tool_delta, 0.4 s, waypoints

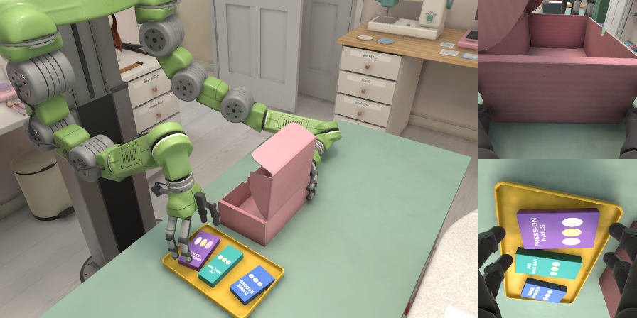R -121 658 636, 13 99 -6, 45 0 89, 110, tips 18 -63 147, 18 63 147, -18 63 147, -18 -63 147. L 114 680 862, -61 18 -78, -79 -1 61, 126, tips 18 80 140, 18 -77 141, -18 -77 143, -18 80 141. Base. Camera 1517, -2 57 82, 100 3 0

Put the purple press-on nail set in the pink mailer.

R502499540500503501500i500500500m500500500r500500500 L500500500500500501500t500489505i500522506m500540507r500451509 B500500500
